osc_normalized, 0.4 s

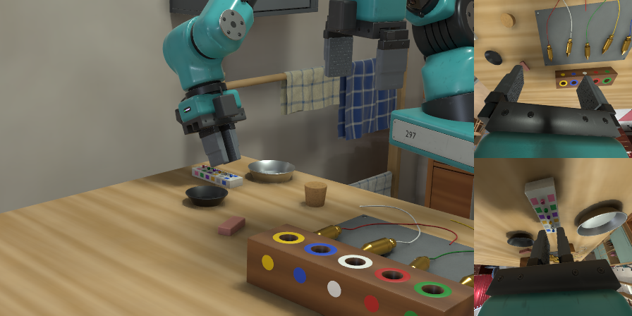R 704 2 46, -10 41 -91, -97 -23 0, 16. L 667 303 228, 0 0 -100, 0 100 0, 94. Camera 1302 1100 395, -47 -84 -27, -87 49 2

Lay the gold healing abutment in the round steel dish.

[-0.001, -0.004, -0.067, 0.000, 0.000, 0.000, 0.65, 0.000, 0.000, 0.000, 0.000, 0.000, 0.000, -1.00]
